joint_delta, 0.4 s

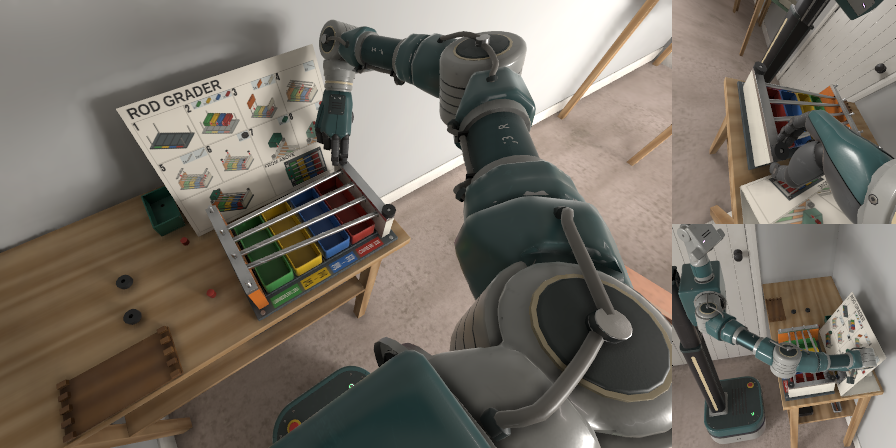R joints 84 44 -102 51 -57 101 44, 541 -322 109, 1 1 -100, -78 63 0, 34, tips 16 23 124, 24 72 126, 6 71 125, -10 40 60, -22 41 53. Torso joints 699. Base. Head -32 59. Camera 113 -41 625, 44 -27 -86, -53 -85 0

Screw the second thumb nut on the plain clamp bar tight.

R536438430570303571119499t500500500i500499500m500500500r500500504l500499504 T503
